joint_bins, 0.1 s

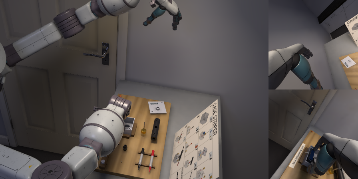R joints 140 43 -103 106 106 -45 -10, 733 -21 76, 2 5 -100, 37 93 5, 42, tips 21 15 153, 21 101 154, 9 54 93. L joints 150 11 -67 36 53 -105 9, 939 195 477, -16 34 -93, -99 -4 16, 119, tips 21 14 152, 30 -130 154, 6 -130 154. Torso joints 288. Base. Camera 548 -1090 1157, 17 76 -63, 98 -17 6

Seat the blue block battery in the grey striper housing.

128 128 128 128 128 128 128 78 128 128 128 128 128 128 128 128 128 128 128 128 128 128 128 128 255 128 128 128 128 128 128 128 128 128 128 128 128 128
